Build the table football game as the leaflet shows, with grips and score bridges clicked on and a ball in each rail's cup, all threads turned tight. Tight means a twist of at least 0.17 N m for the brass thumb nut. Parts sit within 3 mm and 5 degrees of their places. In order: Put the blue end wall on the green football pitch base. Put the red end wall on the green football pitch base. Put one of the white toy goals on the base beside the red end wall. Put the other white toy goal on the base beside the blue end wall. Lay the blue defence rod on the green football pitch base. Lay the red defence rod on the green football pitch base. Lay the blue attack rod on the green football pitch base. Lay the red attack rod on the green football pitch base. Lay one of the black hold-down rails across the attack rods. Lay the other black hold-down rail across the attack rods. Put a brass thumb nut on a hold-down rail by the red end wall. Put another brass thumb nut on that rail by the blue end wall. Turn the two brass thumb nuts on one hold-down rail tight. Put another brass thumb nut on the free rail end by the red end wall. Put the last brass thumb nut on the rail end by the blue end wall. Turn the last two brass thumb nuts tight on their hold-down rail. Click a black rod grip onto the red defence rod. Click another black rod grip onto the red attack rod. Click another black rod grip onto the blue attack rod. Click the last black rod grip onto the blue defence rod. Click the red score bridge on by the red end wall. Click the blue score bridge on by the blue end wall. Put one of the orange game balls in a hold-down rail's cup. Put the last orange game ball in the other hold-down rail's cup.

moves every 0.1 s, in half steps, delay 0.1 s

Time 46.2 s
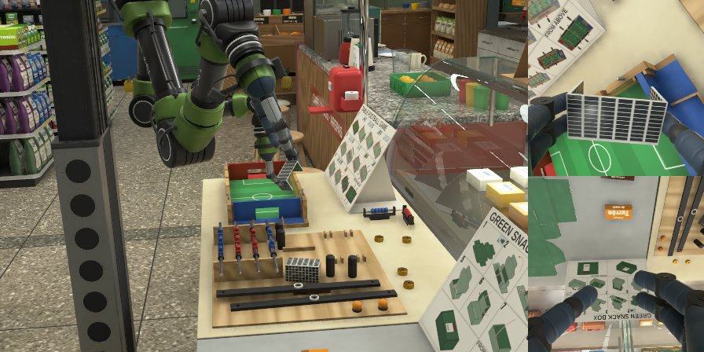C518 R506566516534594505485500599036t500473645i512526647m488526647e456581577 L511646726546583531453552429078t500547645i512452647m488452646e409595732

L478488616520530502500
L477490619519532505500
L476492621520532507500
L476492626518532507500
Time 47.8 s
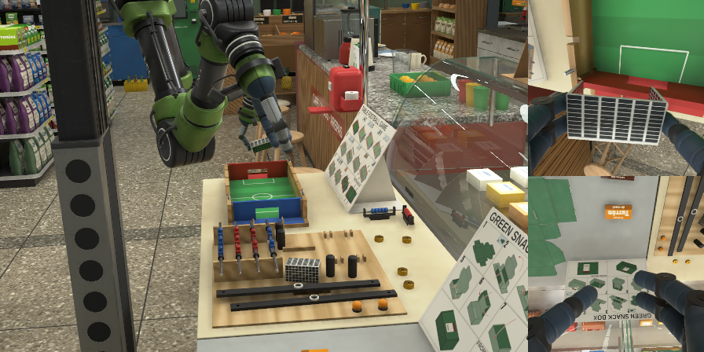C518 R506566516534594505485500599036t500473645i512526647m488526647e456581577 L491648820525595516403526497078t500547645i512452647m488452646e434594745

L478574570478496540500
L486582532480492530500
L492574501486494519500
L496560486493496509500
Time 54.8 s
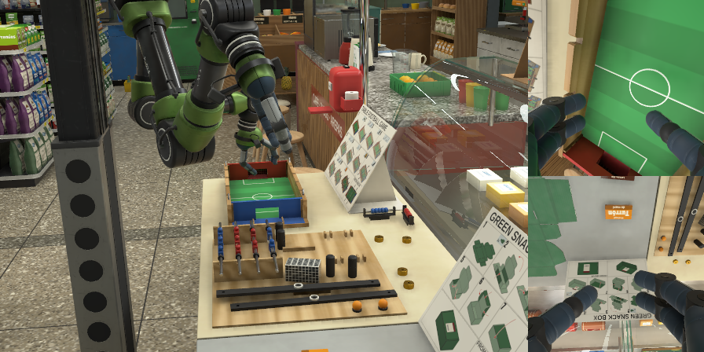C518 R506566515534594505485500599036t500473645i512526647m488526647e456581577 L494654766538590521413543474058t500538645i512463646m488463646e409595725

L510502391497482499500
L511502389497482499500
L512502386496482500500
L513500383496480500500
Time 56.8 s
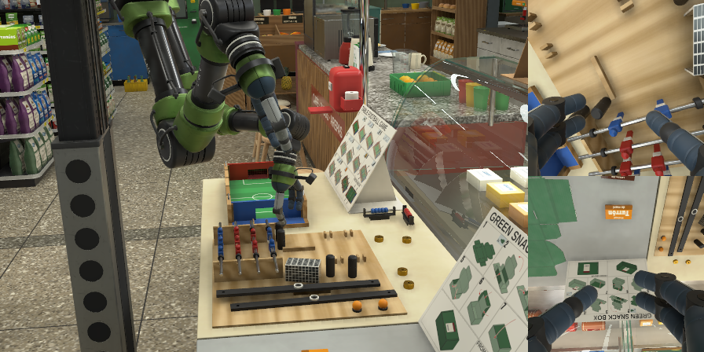C518 R506566515534594505485500599036t500473645i512526647m488526647e456581577 L512651647508597521458522412058t500538645i512463646m488463646e447589708

L529478376483470501500
L525478398485474500500
L519482422488482498500
L515486443491488499500
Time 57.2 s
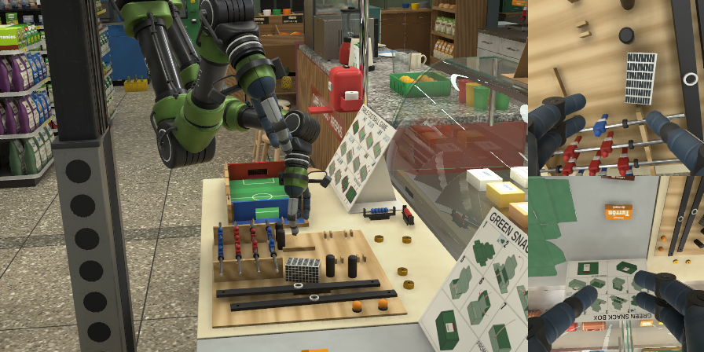C518 R506566515534594505485500599036t500473645i512526647m488526647e456581577 L517648625503599513474514404058t500538645i512463646m488463646e457581696

L509490470
L503494488497496499500
hold
hold
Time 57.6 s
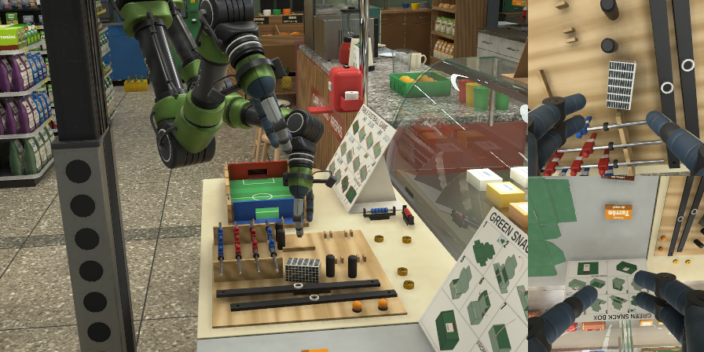C518 R506566515534594505485500599036t500473645i512526647m488526647e456581577 L518647619502599511478511403058t500538645i512463646m488463646e460578691

hold
hold
hold
L497498503
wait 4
R497508503e500508500 L499508503e504506498
R497524503e500524500 L499524503e504522498
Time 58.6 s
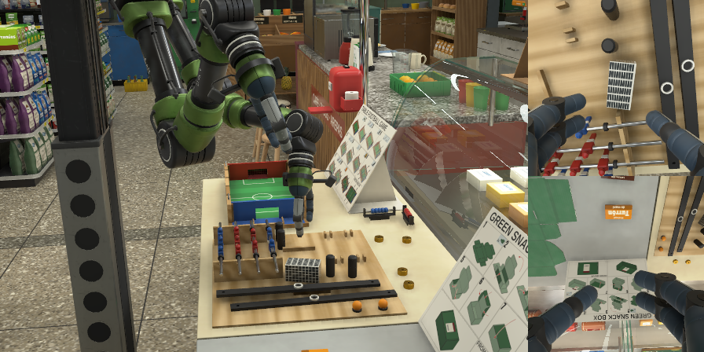C518 R506566516534594505485500599036t500473645i512526647m488526647e456581577 L518647620503599511479511403058t500538645i512463646m488463646e459578691

R497542503e501542502 L497542503e504538498
R498554501e497552503 L497556503e503546497
R498556501e497554503 L498558501e503546497
R496554502e499552503 L498554501e503546497
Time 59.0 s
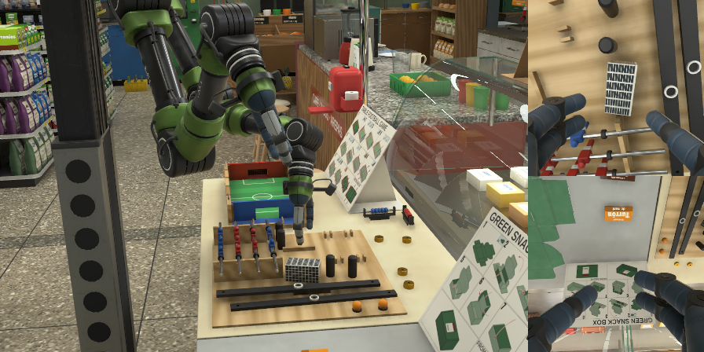C518 R506573516534594505485500599036t500473645i512526647m488526647e456587577 L518653620503599511479511403058t500538645i512463646m488463646e460584691

R496548502e500550500 L498548501e503546497
R497538503e504546494 L497538503e502548499
R497522503e507532491 L497522503e502538499
hold
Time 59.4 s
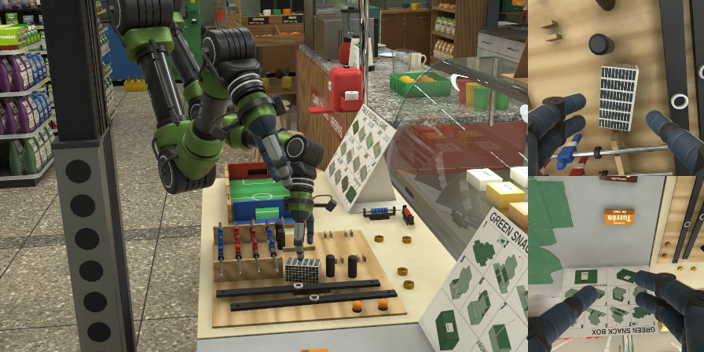C518 R506583516534594505485500599036t500473645i512526647m488526647e455596578 L518663620503599511479511403058t500538645i512463646m488463646e460592691

L498500501
hold
hold
hold
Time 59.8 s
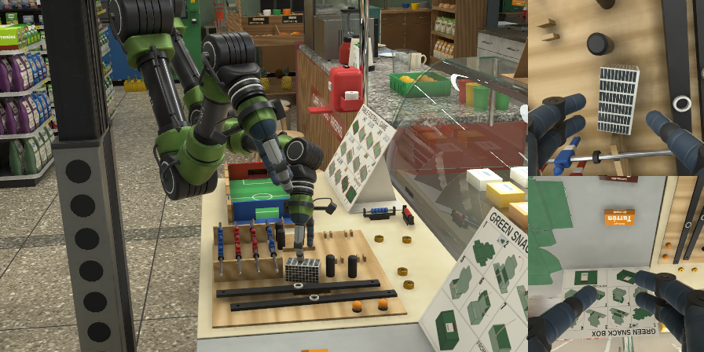C518 R506584516534594505485500599036t500473645i512526647m488526647e456598577 L518664620503599511479511403058t500538645i512463646m488463646e459595691

L497512503498500501500
L495524504
L496536506
L498538505498498501500t500496500i500504500m500504500
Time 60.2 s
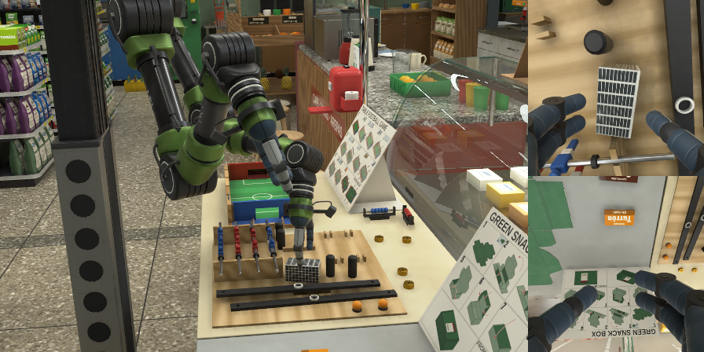C518 R506584516534594505485500599036t500473645i512526647m488526647e456598577 L518667620502599510479510403058t500538645i512463646m488463646e460595691

L498534505t500495500i500505500m500505500
L498526505t500495500i500505500
L498516505t500495500i500505500m500505500
Lt500495500i500505500m500505500
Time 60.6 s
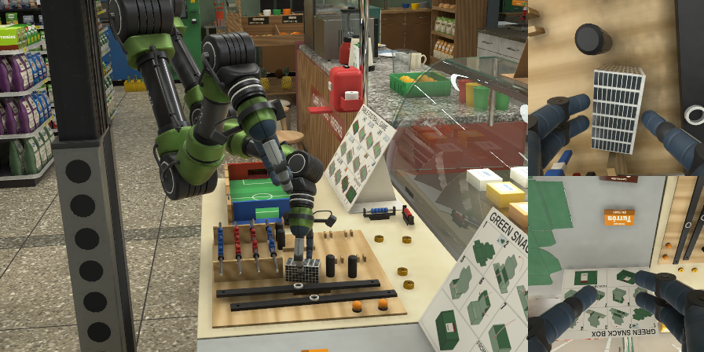C518 R506584516534594505485500599036t500473645i512526647m488526647e456598577 L518673620502600510479510403048t500533645i512467646m488467646e460595691

Lt500495500i500505500m500505500
Lt500495500i500505500m500505500
Lt500499500i500501500m500501500
Lt500497499i500502499m500502499
Lt500493498i500505499m500505499
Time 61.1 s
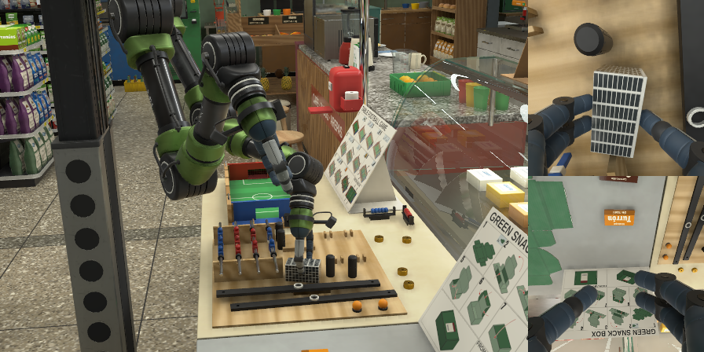C518 R506584516534594505485500599036t500473645i512526647m488526647e456598577 L518673621502600510479510403041t500530646i512471647m488471647e461595691

L498496501t500491498i500506499m500506499
L497482503i500506499
L499470509t500493499i500506499m500506499
L505472533t500495499i500506499m500506499
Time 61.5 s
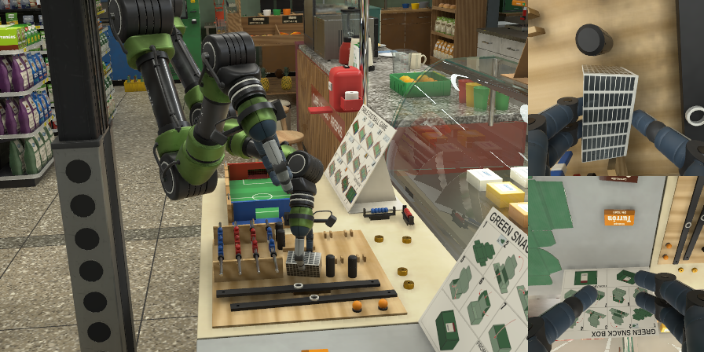C518 R506584516534594505485500599036t500473645i512526647m488526647e456598577 L518672621502600510479510403028t500522644i512476646m488476646e460595691

L514482557t500495499
L518500571498498501500t500496499i500505499m500504499
L518512566t500496500m500504500
L515520550i500503500
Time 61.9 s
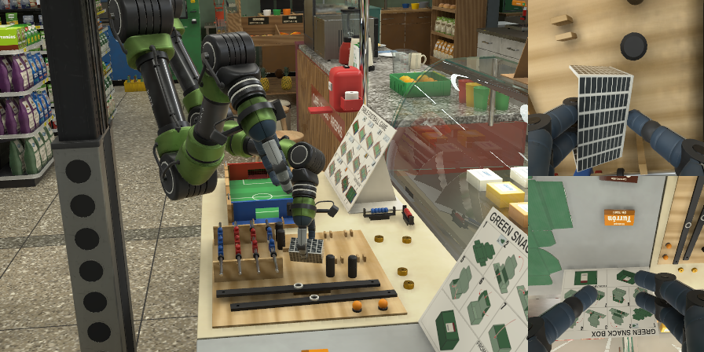C518 R506584516534594505485500599036t500473645i512526647m488526647e456598577 L521670630502600509480509402018t500517643i512482645m488481645e458598697

L512520532t500497500i500503500m500503500
L505516515t500496499i500503500m500503500
Lt500496499i500504500m500503500
L497500503m500503500
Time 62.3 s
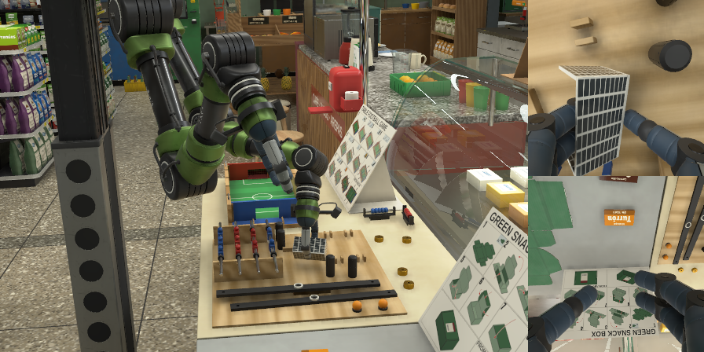C518 R506584516534594505485500599036t500473645i512526647m488526647e456598577 L523673635501600509480509402011t500514643i512485645m488485645e458600700

Lt500497500i500503500m500503500
L497498503
L499498503498498501500t500496499i500503499m500503499
L498496501490498502500m500504499
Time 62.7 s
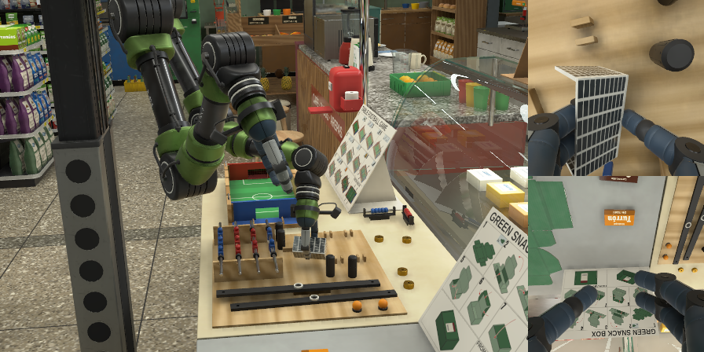C518 R506584516534594505485500599036t500473645i512526647m488526647e456598577 L523673636501600509480509402008t500512643i512487645m488487645e458600701

L496494502479500502500t500496499
L495494504471500504500i500503500
L496496506469500505500
L496498506468500507500t500495498
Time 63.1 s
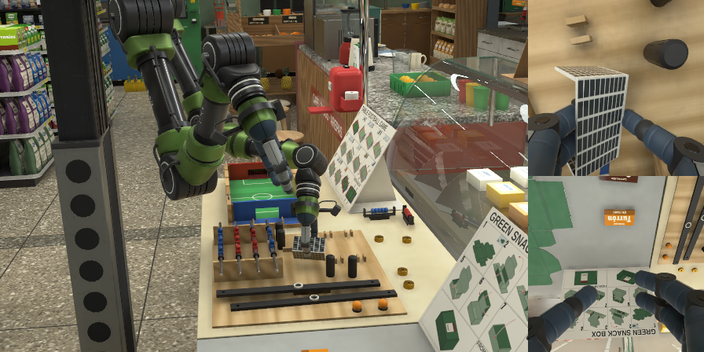C518 R506584516534594505485500599036t500473645i512526647m488526647e456598577 L522673635499600496481496402007t500512644i512488645m488487645e457602704

L497498503468500507500
R498498501 L495498504468500507500i500503499
L498498505467500505500
L496500506467500505500
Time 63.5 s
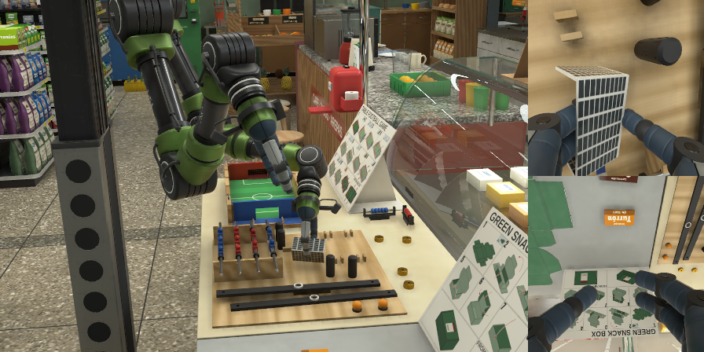C518 R506584516534594505485500599036t500473645i512526647m488526647e456598577 L522672635495597477481476405006t500512644i512488645m488488645e455604709

L496502506467500505500
L496502506468500507500
L496502506468500507500
L496504506468500507500
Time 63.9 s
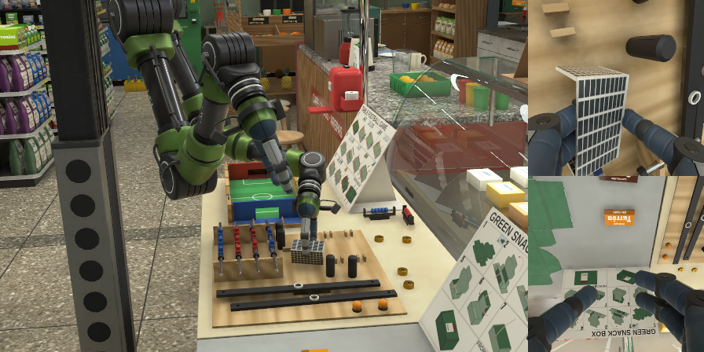C518 R506584516534594505485500599036t500473645i512526647m488526647e456598577 L521673636492590458482457411006t500512644i512488645m488488645e455605712

L496506506470500506500
L499508507474500505500
L498508505482500503500
L500504504490498502500
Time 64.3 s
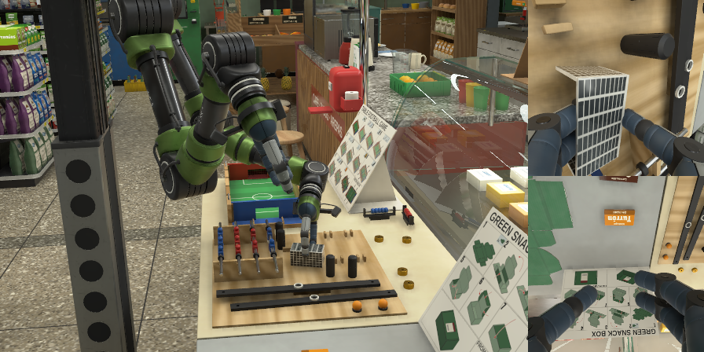C518 R506584516534594505485500599036t500473645i512526647m488526647e456598577 L521674636489581443484442420006t500512644i512488645m488488645e457604714

hold
L496498502498500501500
L496500502
hold
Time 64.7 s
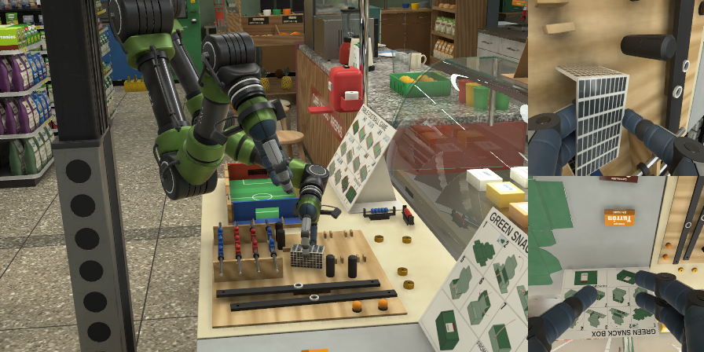C518 R506584516534594505485500599036t500473645i512526647m488526647e456598577 L521675636488579440485439422006t500512644i512488645m488488645e458604714

hold
Li500502500m500502500
Lt500499500i500501500m500501500
Lt500501500i500499500m500499500
Lt500502500i500498500m500498500
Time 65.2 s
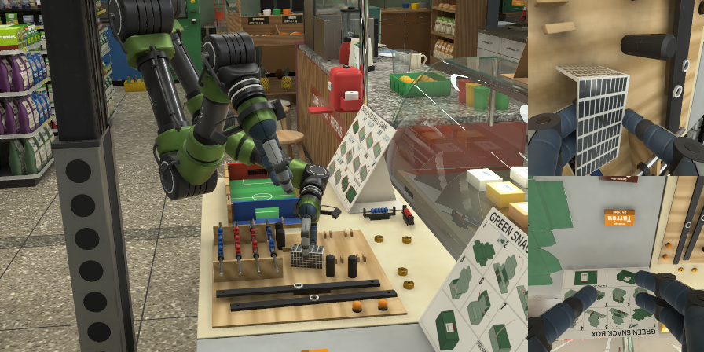C518 R506584516534594505485500599036t500473645i512526647m488526647e456598577 L521675636488579440485439422007t500512644i512488645m488488645e459603714

Lt500503500i500496500m500496500
Lt500504500i500495500m500495500
Lt500513501i500487501m500487501
Lt500515501i500485501m500486501
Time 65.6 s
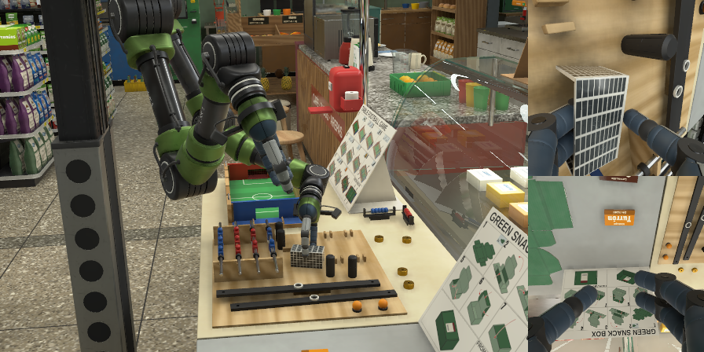C518 R506584516534594505485500599036t500473645i512526647m488526647e456598577 L521675636488579440485439422016t500517644i512484645m488483645e459603714

Lt500513501m500488501
hold
Li500497500
hold
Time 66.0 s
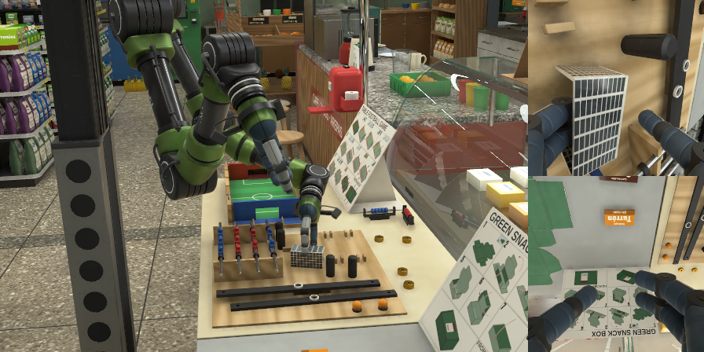C518 R506584516534594505485500599036t500473645i512526647m488526647e456598577 L521675636488579440485439422044t500531645i512470646m488470647e459603714

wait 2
L502490521
L507482541500502496500
L509474555503508481500
L509470555504516463500t500505500i500495500m500496500
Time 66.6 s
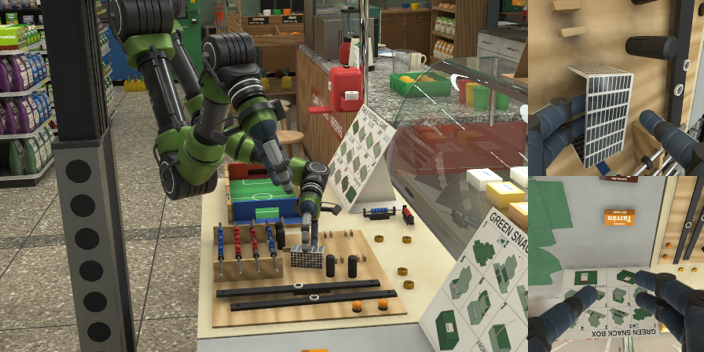C518 R506584515534594505485500599036t500473645i512526647m488526647e456598577 L522673640489580441483440422044t500532645i512470646m488470647e457604715

L506468543508528442500t500513500i500487500m500487500
L502468530508538429500t500520500i500480500m500479500
L497468519510544422500t500523500i500477500m500477500
L497472512509548420500t500516500
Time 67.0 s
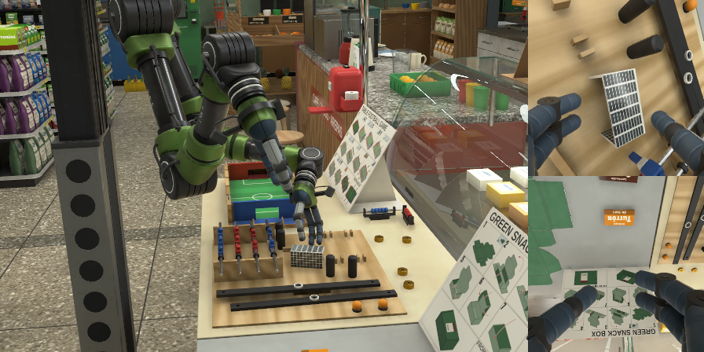C518 R506584516534594505485500599036t500473645i512526647m488526647e456598577 L524668648509583445450456425075t500547646i512455647m488454647e450608720

L496474511507552421500
L497478508505554421500
L497478508506556423500
L496482506505558426500
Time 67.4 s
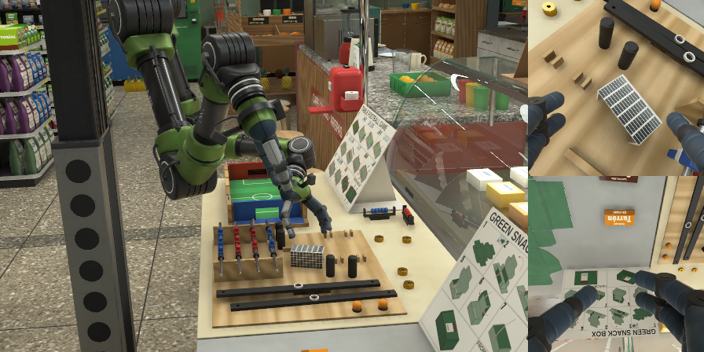C518 R506584515534594505485500599036t500473645i512526647m488526647e456598577 L524663649531576442416493446099t500559646i512442646m488443647e442610722

L497482503506560428500
L496486502507562430500
L498486501507564430500
L498486501507566431500
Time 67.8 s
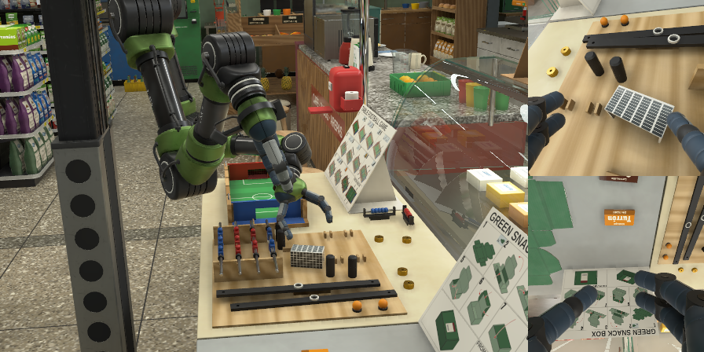C518 R506584516534594505485500599036t500473645i512526647m488526647e456598577 L524660649539562432409536481099t500559646i512442646m488443647e439611723

L498488501508568433500
L497488499509570435500
L498490496510572437500
L500490496511572439500
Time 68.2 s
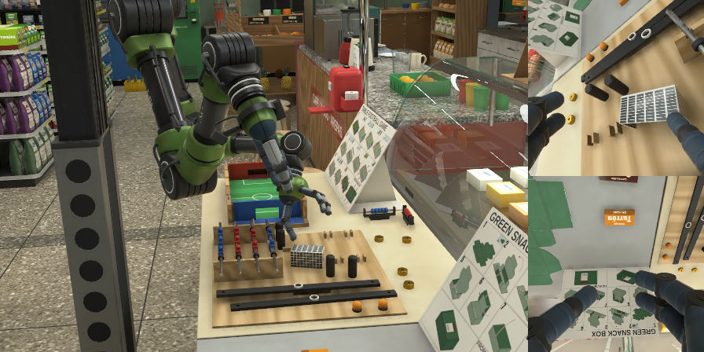C518 R506584516534594505485500599036t500473645i512526647m488526647e456598577 L524658649530551420431570519099t500559646i512442646m488443647e439611723

L500492496514572442500
L499492494515574443500
L499494492517576445500
L499494492517576445500
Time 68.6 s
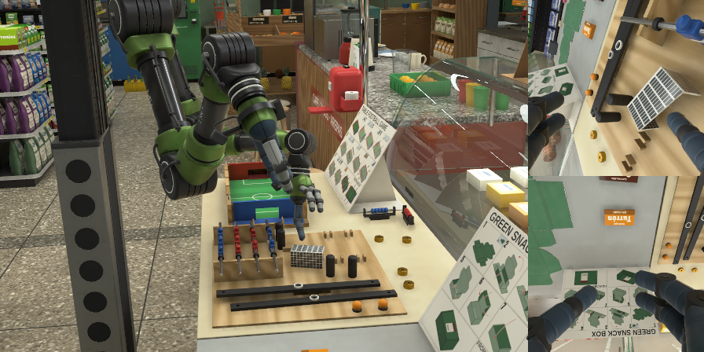C518 R506584516534594505485500599036t500473645i512526647m488526647e456598577 L524657647510551415476585548099t500559646i512442646m488443647e442610721

L499496492521576447500
L498496490523576448500
L497498488526576450500
L497498488529576451500
